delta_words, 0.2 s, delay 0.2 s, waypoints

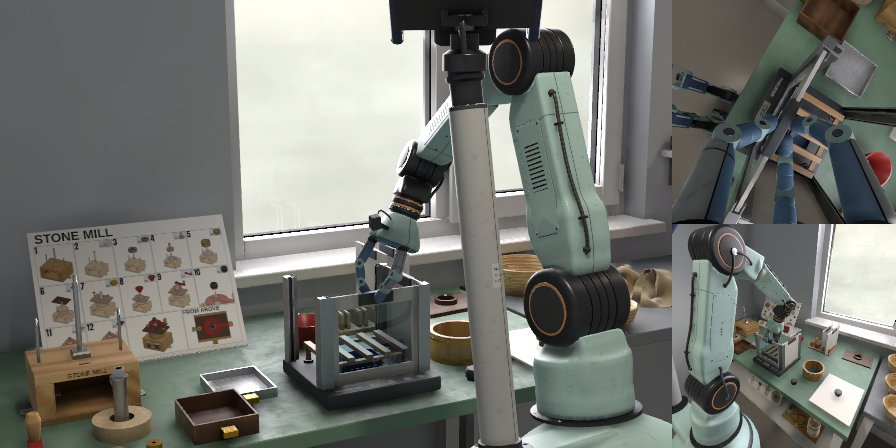R 64 470 1661, -36 90 -25, -45 6 89, 15, tips 0 -17 148, 12 9 146, -12 8 146. Base. Camera 665, 0 20 98, 100 2 0

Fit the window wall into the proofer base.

R right 16 up 41 away 18 tipaway 0 open 22t500488499i510505500m490505501 B500500500
